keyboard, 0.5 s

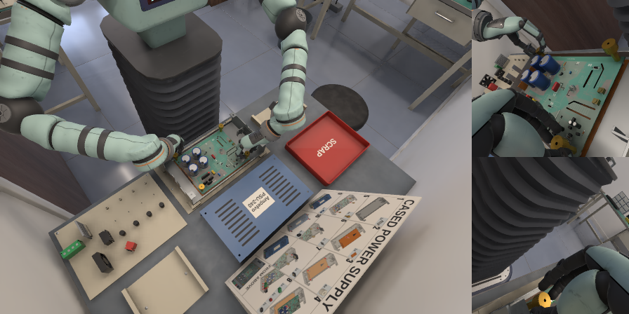R -138 681 371, 0 100 0, 40 0 92, 19, tips 11 23 104, 19 54 106, 3 54 105. L 92 682 389, 1 100 1, 94 -1 34, 19, tips 14 -23 104, 18 -55 105, 3 -54 105. Base. Camera 731, 7 88 48, 100 -8 0

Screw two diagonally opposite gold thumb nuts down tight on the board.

R> d1 f1 s1 q61 thumb 1 1 0 index -1 0 -1 middle 1 1 0 L> f3 w1 q62 thumb -1 -1 1 middle 1 -2 0
